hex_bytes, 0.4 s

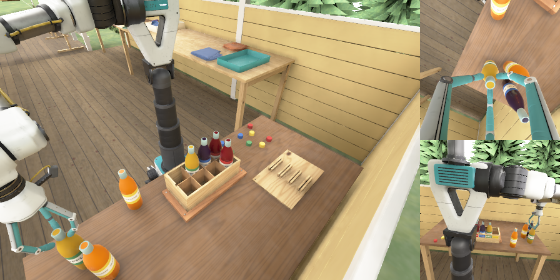R -391 534 223, 0 100 0, 67 0 -74, 34, tips 0 -24 199, 20 12 199, -21 12 199. Base. Camera 721, 1 66 76, 100 -2 0

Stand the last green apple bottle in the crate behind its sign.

800800800800800800FD68008A37DA7487987C38C27927C1800800800
